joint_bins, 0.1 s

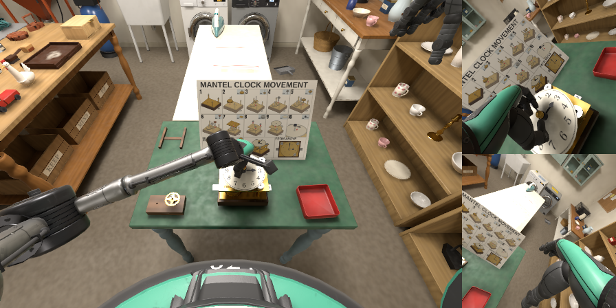R joints -6 115 22 110 101 -62 31, 458 -338 1340, 0 0 -100, 100 0 0, 96, tips 15 -12 123, 21 106 124, 4 106 125, -13 107 122, -28 104 102. L joints 40 25 -68 107 19 -73 47, 419 -37 987, 0 1 -100, -91 42 0, 14, tips 17 -26 107, 17 -67 108, 6 -44 74, -10 -41 66, -22 -39 60. Torso joints 436. Base. Head 0 52. Camera 77 0 1489, 62 0 -78, 0 -100 0

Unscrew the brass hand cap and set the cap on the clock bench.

128 128 128 128 128 128 128 255 128 128 128 128 128 128 128 128 128 128 128 128 128 128 128 128 128 128 128 128 128 128 38 128 128 128 128 128 128 128 128 128 128 128 128 128 128 128 128 128 128 128 128 128
